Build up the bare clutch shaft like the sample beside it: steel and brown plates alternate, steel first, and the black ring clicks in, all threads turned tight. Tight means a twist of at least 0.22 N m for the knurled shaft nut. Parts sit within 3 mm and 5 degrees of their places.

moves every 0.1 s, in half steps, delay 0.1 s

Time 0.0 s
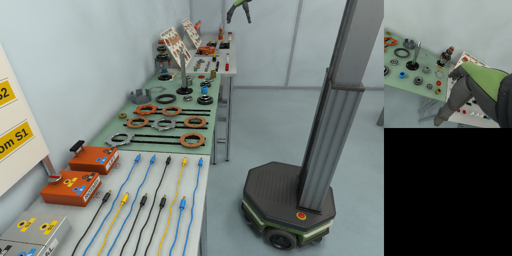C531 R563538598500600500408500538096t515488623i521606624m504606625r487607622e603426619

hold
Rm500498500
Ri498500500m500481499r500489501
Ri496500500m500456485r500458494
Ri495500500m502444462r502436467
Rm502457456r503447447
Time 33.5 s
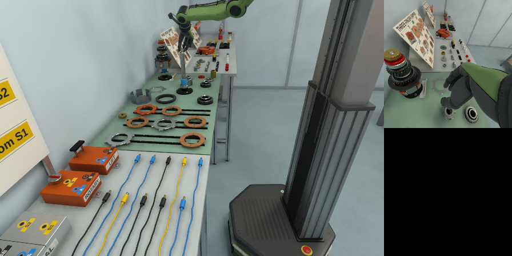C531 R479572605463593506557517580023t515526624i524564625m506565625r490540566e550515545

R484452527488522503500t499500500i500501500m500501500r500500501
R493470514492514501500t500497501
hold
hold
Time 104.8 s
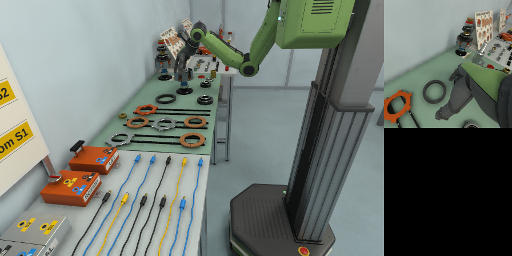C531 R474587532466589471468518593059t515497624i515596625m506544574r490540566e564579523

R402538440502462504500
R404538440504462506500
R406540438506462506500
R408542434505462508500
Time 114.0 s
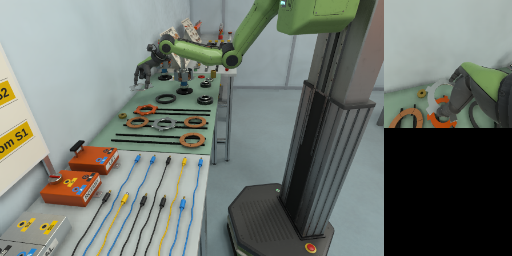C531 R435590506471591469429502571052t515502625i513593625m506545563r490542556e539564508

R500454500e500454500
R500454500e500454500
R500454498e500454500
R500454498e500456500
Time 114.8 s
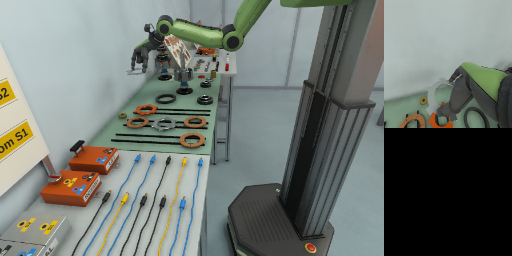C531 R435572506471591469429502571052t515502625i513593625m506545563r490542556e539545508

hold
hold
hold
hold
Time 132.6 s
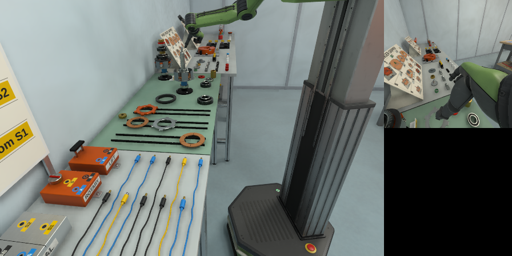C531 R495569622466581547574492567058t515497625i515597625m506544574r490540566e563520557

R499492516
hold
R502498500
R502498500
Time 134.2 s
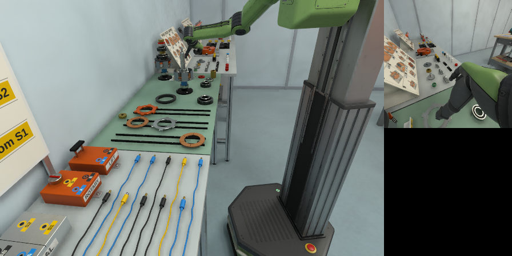C531 R495588625467582547578495563058t515497625i515597625m506544574r490540566e557537556

R498548498e500546500
R500546500e500546500
R500546500e498546500
R500548500e500546500
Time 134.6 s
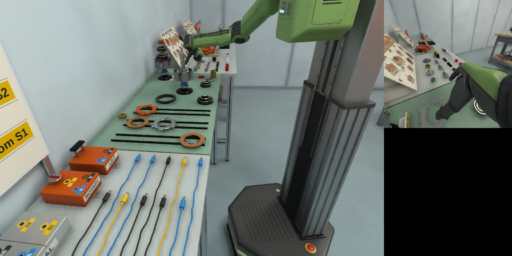C531 R495598625467582547578495563058t515497625i515597625m506544574r490540566e557547556

R498548500e498548500
R498548500e498548500
R498544500e500546500
R500536498e500544502
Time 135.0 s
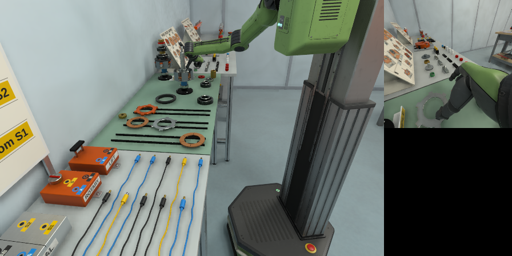C531 R495608625467582547578495563058t515497625i515597625m506544574r490540566e557557556

R500526500e500532502
Re500516500
R500502500
hold
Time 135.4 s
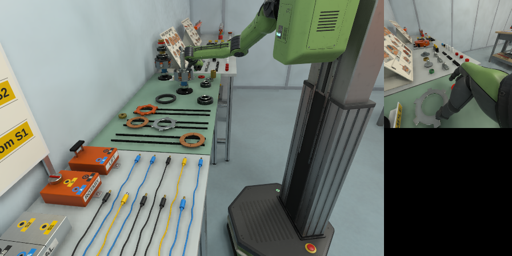C531 R495613625468582547578495563058t515497625i515597625m506544574r490540566e557564557

hold
hold
R494508506500494500500
R483516513498484502500
R473526522498476502500
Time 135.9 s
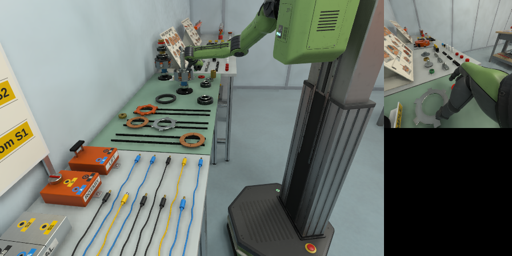C531 R495613625467582547578495563058t515497625i515597625m506544574r490540566e557564556

R468534526496470502500
R470538524496470502500
R477536519496476502500
R483528511498484502500
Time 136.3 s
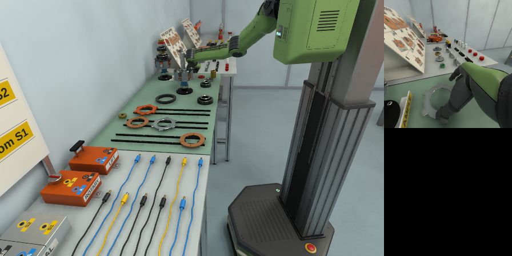C531 R489620630458583537563497577058t515497625i515597625m506544574r490540566e555564555

R492522505498490502500
R496512502
hold
R500504500i500500501
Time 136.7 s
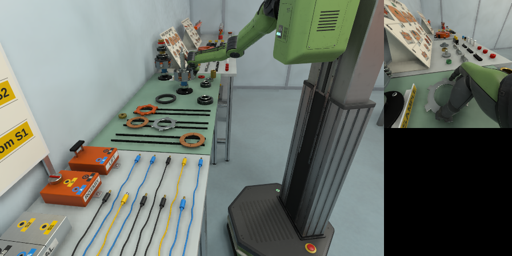C531 R486624631454583532557500582059t515496625i515597625m506544574r490540566e552564554

hold
Rt499504500i500493501
Rt500512500i500489500
hold
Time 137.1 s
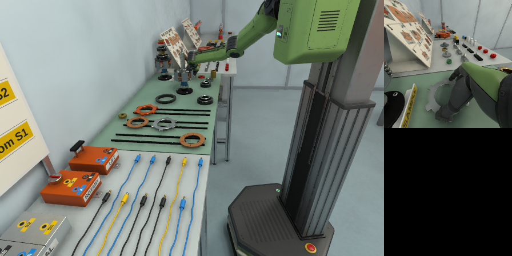C531 R486624631454583532557500582059t515497625i515597626m506544574r490540566e552564554

Rt499511500i500490500
Rt499514501i500486501m500500498r500500499
Rt501531499i502469499m500500497r500500497
Rt502545494i503455494
Rt502545493m500500497r500500497
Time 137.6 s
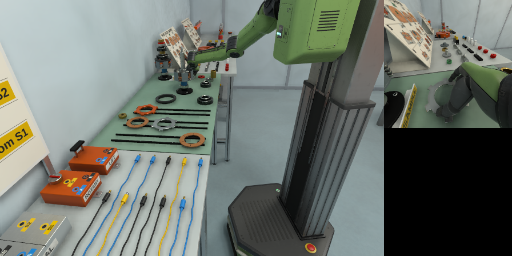C531 R486624631454583532557500582052t516501625i515592626m506544573r490540565e552564554

Rm500500497r500500497
Rm500500497
Rm500500497r500500497
R502502500500502500500
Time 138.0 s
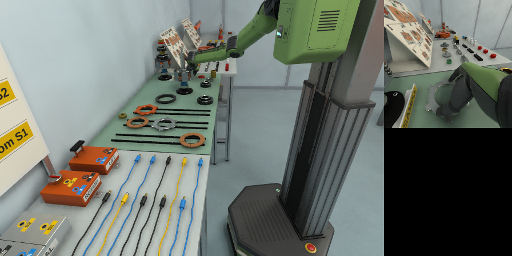C531 R486624631454583532556500583051t516502625i515593626m506544569r490540561e552564554

R502488500502504500500m500500497r500501497
R502470500504508498500
R510446505512504501500i504455493m500500497r500501498
R518430507520498503500
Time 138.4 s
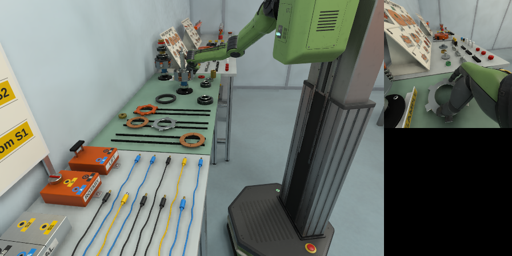C531 R486620632455582535559498581051t516502625i515593626m506544566r490541558e553564555

R512424503524492508500m500501498r500501498
R496424498521486509500
R482442497513488509500
R478460501506494506500
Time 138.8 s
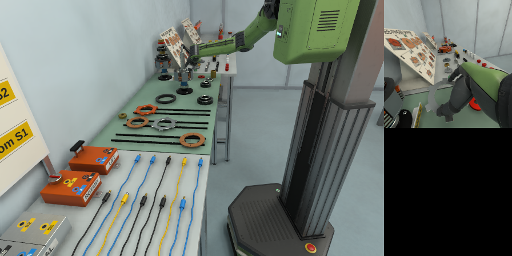C531 R487605632449574544554488583051t515503625i516593626m506545563r490542556e564559562

R484480501502498504500
hold
R500498500
R500498500
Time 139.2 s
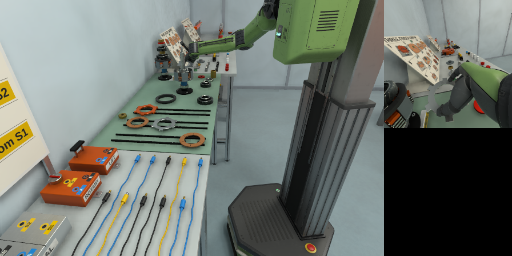C531 R485601633446572544553488584051t515503625i516593626m506545563r490542556e564557563

hold
R500492498e500494500
R500480498e502480500
R500464500e500466500
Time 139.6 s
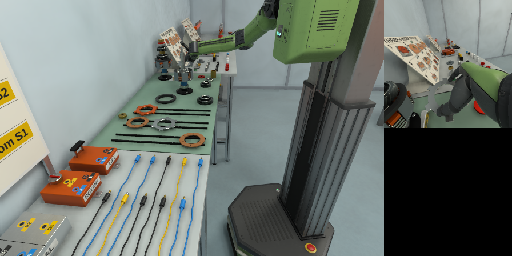C531 R484600633446572544553488584051t515503625i516593626m506545563r490542556e564557563

R500450500e500456502
R502442498e502450502
R502442498e502450502
R502448500e502452502
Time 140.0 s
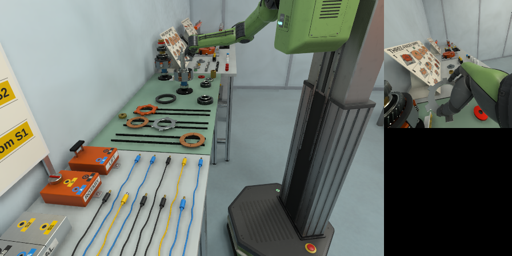C531 R484590633447572545553488584051t515503625i516593626m506545563r490542556e564548563

R502450500e500452500
R500450498e502452500
R500450498e502452500
R502452498e500454500
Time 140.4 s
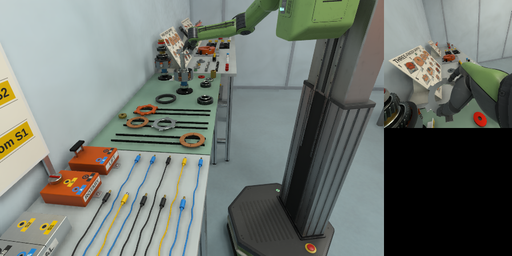C531 R484580633447572545553488584051t515503625i516593626m506545563r490542556e564538563

R502452500e502454500
R502452500e502454500
R500456500e500456500
R500470498e500464498
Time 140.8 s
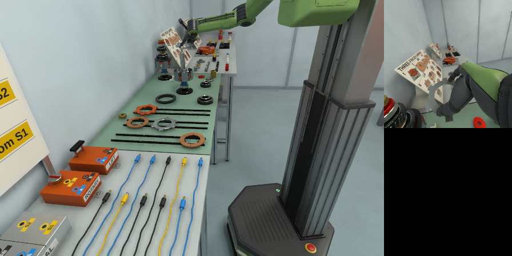C531 R484570633447572544553488584051t515503625i516593626m506545563r490542556e564528563

R500486498
hold
hold
hold
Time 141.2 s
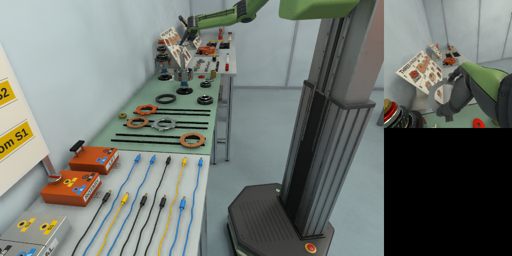C531 R485568633446572544553488584051t515503625i516593626m506545563r490542556e564524563

hold
R489490477500496500500
R475484452500490500500
R465478428500484498500
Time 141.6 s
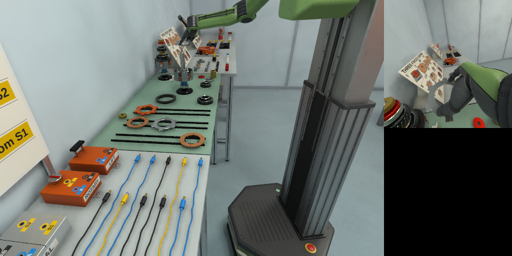C531 R483567630446572543551488585051t515503625i516593626m506545563r490542556e564524563

R460472409500482496500
R463468397500480496500
R469466394500478496500
R477466392502476498500
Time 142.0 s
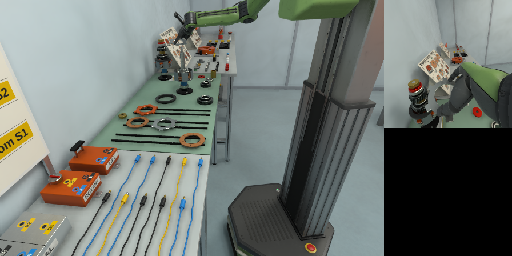C531 R475561611442573536540487591051t515503625i516593626m506545563r490542556e566525563

R487464391502476498500
R499462390502476500500
R511462392504476502500
R529468398506474504500
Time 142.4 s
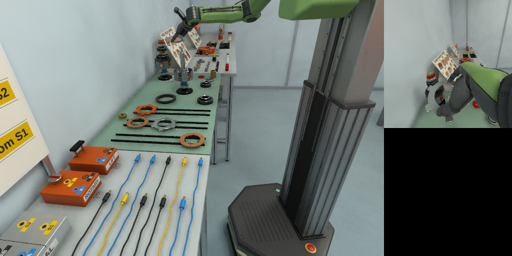C531 R473554589437573528524484596051t515503625i516593626m506545563r490542556e570524564

R542478407506470506500
R543502429499472508500
R535522450493474508500
R524534467490480503500
